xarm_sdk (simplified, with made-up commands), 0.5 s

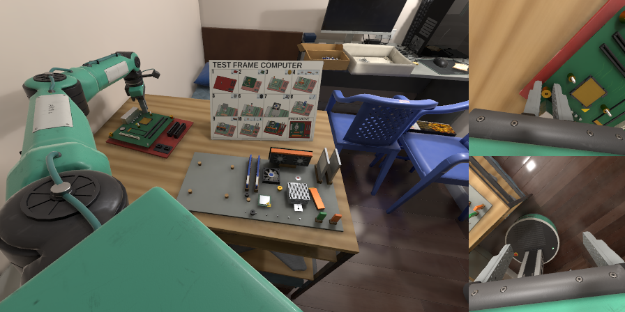R 442 -235 284, 0 0 -100, 0 -100 0, 110. L 457 869 44, 0 0 -100, -58 -81 0, 17. Base. Head 40 47. Camera 115 53 577, 52 44 -73, 64 -77 0
right.set_servo_cartesian([441.6, -235.2, 283.6, 180.0, 0.1, 0.0])
right.set_gripper_position(850)
left.set_servo_cartesian([456.6, 868.9, 44.5, 179.9, 0.0, -35.7])
left.set_gripper_position(132)
base.move(0.0, 0.0, 0.0)
head.move(39.9, 47.1)

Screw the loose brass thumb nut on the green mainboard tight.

right.set_servo_cartesian([441.4, -235.1, 283.6, 180.0, 0.1, 0.0])
left.set_servo_cartesian([457.5, 873.7, 44.0, 180.2, 0.2, 7.8])
